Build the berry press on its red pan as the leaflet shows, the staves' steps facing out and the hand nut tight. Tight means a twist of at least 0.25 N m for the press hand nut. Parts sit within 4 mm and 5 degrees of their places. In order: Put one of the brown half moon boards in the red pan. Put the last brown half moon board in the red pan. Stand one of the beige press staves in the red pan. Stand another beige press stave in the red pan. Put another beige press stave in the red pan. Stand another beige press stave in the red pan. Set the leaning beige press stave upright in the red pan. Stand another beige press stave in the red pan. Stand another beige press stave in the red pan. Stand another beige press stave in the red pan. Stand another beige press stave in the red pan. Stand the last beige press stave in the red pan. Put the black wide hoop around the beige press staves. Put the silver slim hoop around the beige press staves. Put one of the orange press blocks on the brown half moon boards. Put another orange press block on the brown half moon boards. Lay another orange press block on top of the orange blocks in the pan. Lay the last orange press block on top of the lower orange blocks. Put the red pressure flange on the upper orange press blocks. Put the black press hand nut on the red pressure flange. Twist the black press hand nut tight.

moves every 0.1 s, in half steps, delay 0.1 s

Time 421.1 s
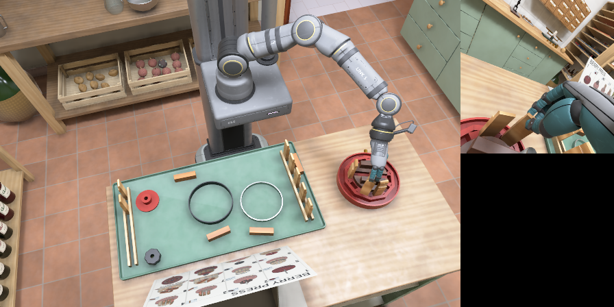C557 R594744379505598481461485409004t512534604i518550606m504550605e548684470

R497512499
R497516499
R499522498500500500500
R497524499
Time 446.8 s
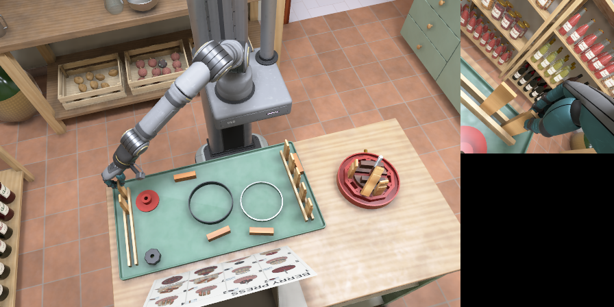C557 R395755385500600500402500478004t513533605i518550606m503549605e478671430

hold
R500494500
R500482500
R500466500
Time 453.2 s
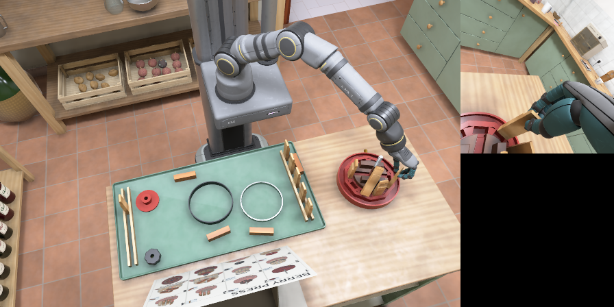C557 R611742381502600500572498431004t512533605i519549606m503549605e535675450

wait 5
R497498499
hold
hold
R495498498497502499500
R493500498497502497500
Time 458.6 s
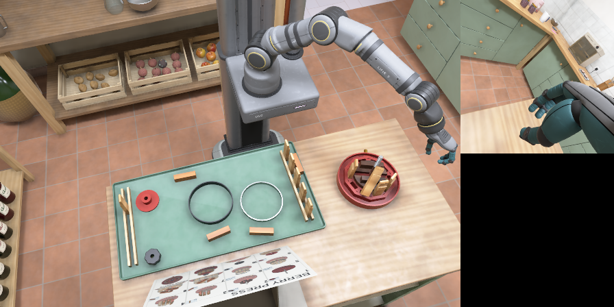C557 R638731388503600497571495430025t513520605i520558606m505558605e560671460

hold
hold
hold
hold
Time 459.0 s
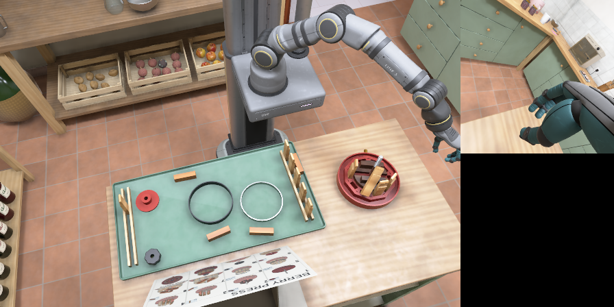C557 R641731389504600497571495430025t513520605i520558606m505558605e564671461

hold
hold
hold
Rt500498500i500503500m500498499
Rt500490501i498513501m500488491
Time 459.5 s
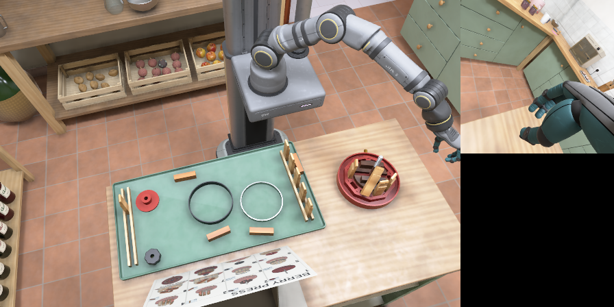C557 R641731389503600497571495430025t513520605i520558606m505558605e564671461

Rt500479501i496522501m499480476
Rt500475499i494523499m500483466
Rt500479497i495518497m500491469
Ri498510497m501499484
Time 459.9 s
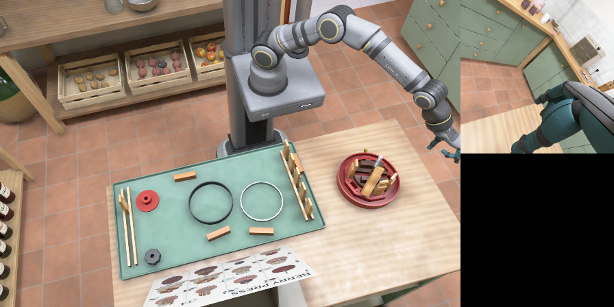C557 R641731389503600497571495430049t513498606i516582606m504537575e564671461

Ri498504498m501499493
Rm500500497
Rt500501500i499499500m500500498
R490492497503496501500t500507501i499494501
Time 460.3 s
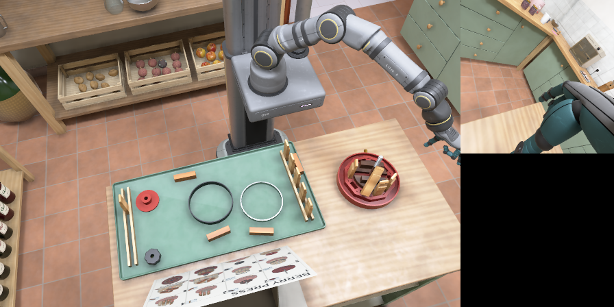C557 R641731389503600497571495430060t513490603i513588604m505536563e564671461

R479484495505492502500t500512501i500488501
R460480492510484505500t500514501i500485501
R442484488515476507500t500512500i500487500
R428490485521470511500t500511500i500488500
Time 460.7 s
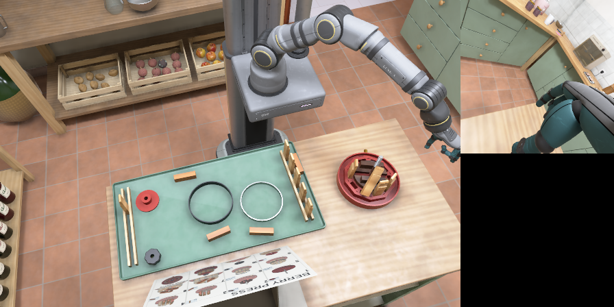C557 R638729388502600500575499434040t513503605i513574605m505537563e562670459

R421496483522466513500t500505500i500495500
R416498483523464515500t500504500i500495500
R415502485524462517500t500503500
R417504485524462517500t500503500i500498500
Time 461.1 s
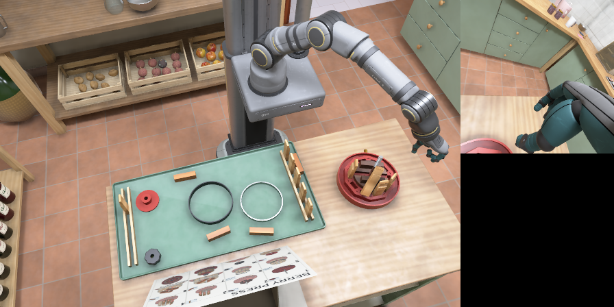C557 R625729386493599512586512450028t513511605i513565605m505537563e556669452

R417508485522464517500t500501500i500499500
R421512485520466518500t500505499i500494499m500500499
R425520488518468519500t500501500i500499500
R440536493512476515500t500501500i500501500
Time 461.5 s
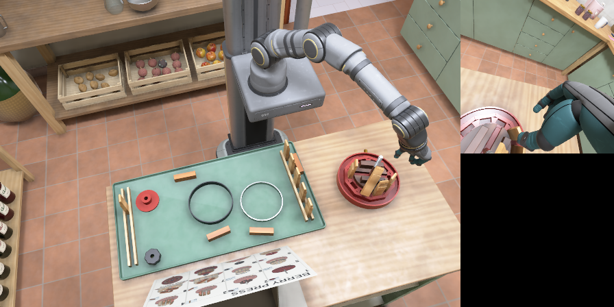C557 R611730384480596521592526470022t513515604i513561605m505537562e552673445

R458550501
R473556508m500500501
R481552512501498502500
R486536509
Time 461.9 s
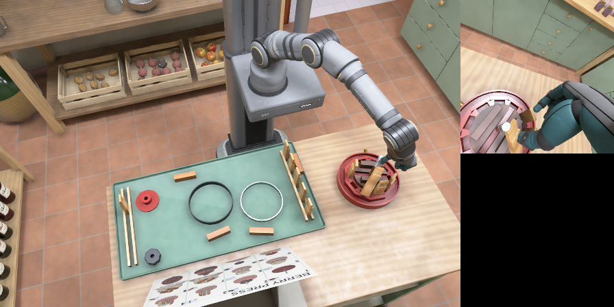C557 R604738384473594522593531479023t513514605i513564605m505537562e551675442

R493520505
hold
hold
hold
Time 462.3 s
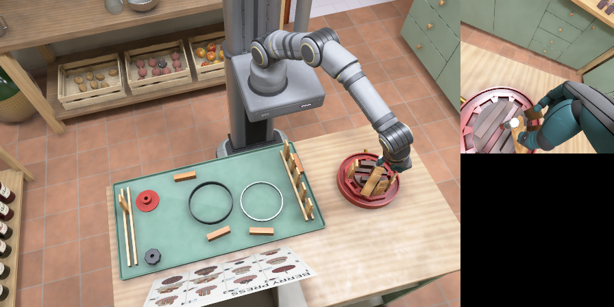C557 R603742385473594522593532480023t513514605i513564605m505537563e550674442

hold
R494510502
R493520503
R490528506
R490530506
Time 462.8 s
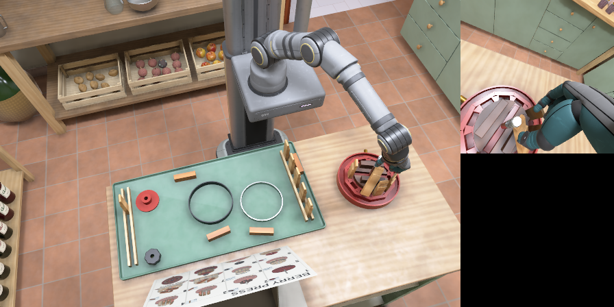C557 R603744386473594522593532479023t513514605i513564605m505537563e550674442

R490526506
R491522505
R493520505
R493518505
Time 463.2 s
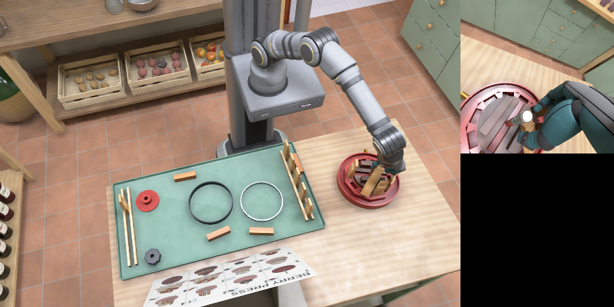C557 R601748387473594522593532479023t513514605i513564605m505537563e550674442

hold
hold
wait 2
Rt500505500i500496500
hold
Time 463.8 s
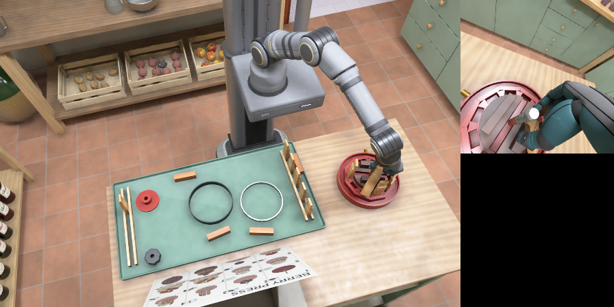C557 R601750387473594522593532480023t513514605i513564605m505537563e550674442

Rt500505500i500496500
Rt500505500i500496500
Rt500504500i500496500
Rt500504500i500496500
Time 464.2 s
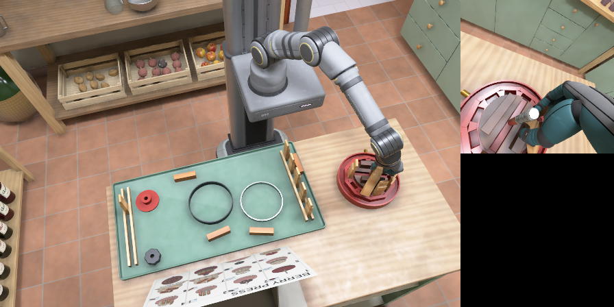C557 R601750387473594522593532480015t513520605i513559605m505537563e550674442

Rt500501500i499500500
Rt500506499i500495499m500500499
Rt501512496i502488497m500500497
Rt501516495i502484495
